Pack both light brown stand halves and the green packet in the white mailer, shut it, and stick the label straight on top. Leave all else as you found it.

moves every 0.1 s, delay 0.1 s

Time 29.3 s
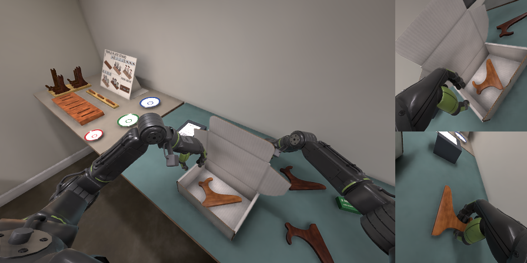C541 R575643369500600500450500587025t515527625i524568625m506566625r490540566l478539559e598585275 L495613334500600500410500456034t514478624i524429626m507429625r490460566l478461559e414605302

Rt500502499i500499499m501500500
Rt501509498i499496499m500498499r500500499
Rt501516496i499493498m500496498r500500497l501500497
Rt502519495i499491498m499493497
R500498499t501517495r500500497 L499499499
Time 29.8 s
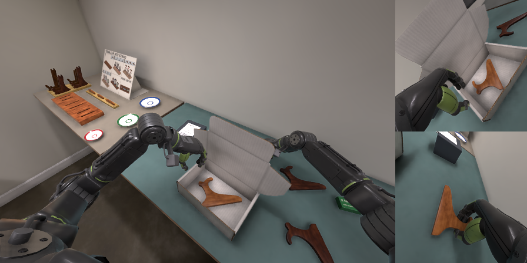C541 R575643369500600500450500587022t515529624i524567625m506565625r490540564l479539558e598585275 L495613334500600500410500456034t514478624i524429626m507429625r490460566l478461559e414605302

R500491499m500492497r500500497l501500498 L493499501
R500480499m500492497r500500497l501500498e505488502 L485499504
R501465497t502516495r500500497l500500498 L476499507
R502453493500501500500r500500497l500500498 L472499508
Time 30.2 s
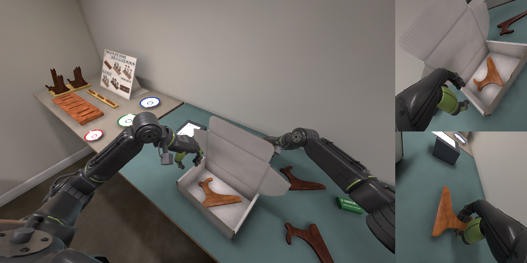C541 R575637369500600500450500587021t515530624i524566625m507565625r490540561l479539555e599583275 L491613336500600500410500457034t514478624i524429626m507429625r490460566l478461559e411604301

R505449486500504500500 L475499506
R508450481500505500500r500501498l500501498 L482499504
R510452477499506500500 L492499502
R511452476499506501500
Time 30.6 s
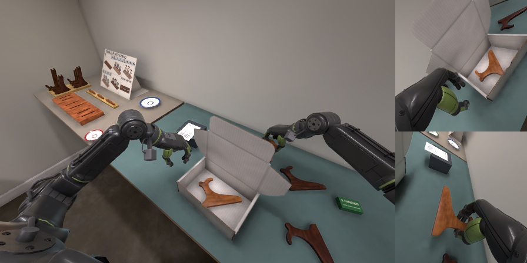C541 R578616362501600500455500589021t515530624i524566625m507565625r490540558l479540552e609574270 L481613339500600500410500456034t514478624i524429626m507429625r490460566l478461559e403601297

R511452477500506501500r499501499l500501499e519477484 L501499499
R510452477500506500500
R509451476499506500500
R509451476499506500500r500501499l500501499
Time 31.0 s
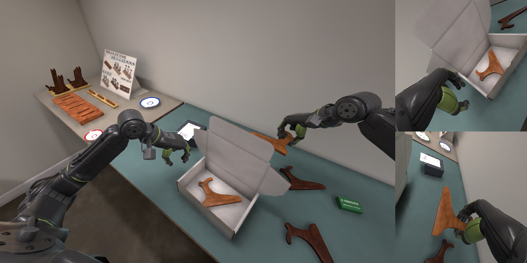C541 R582595352500600500464500593021t515530624i524566625m507565625r490541557l478541551e617565262 L481613339500600500410500456034t514478624i524429626m507429625r490460566l478461559e403601297

R510451477500506500500
R509451476500507500500
R506452474499507500500r500502499
R501454472499507500500e506478488
